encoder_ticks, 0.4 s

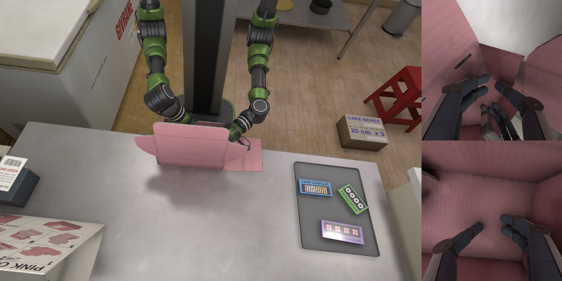R joints -15 6 92 37 -86 88, 514 -44 802, 21 0 -98, 24 -97 5, 29, tips 0 -23 146, 12 23 147, -12 23 147. L joints 1 -6 89 89 -43 95, 560 76 824, 45 -55 -70, 61 -39 69, 10, tips 0 14 146, 12 -13 147, -12 -13 147. Torso joints 644. Base. Camera 984 46 1624, -52 2 -85, -9 99 8
1877,2112,3094,2469,1068,3048,29,0,-23,146,12,23,147,-12,23,147,2059,1983,3062,3061,1559,3133,10,0,14,146,12,-13,147,-12,-13,147,644,0,0,2048

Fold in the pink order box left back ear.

1872,2112,3075,2457,1084,3044,43,0,-36,149,12,23,147,-12,24,148,2227,1997,3123,2975,1358,3294,11,0,15,146,12,-13,147,-12,-13,147,643,0,0,2048
